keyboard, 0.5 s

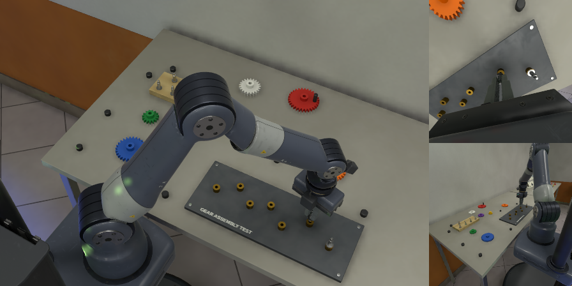R 239 1109 665, 0 100 1, 72 0 -70, 9. Base. Camera 1177, 0 78 62, 100 0 0

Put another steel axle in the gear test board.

> f15 s1 x9
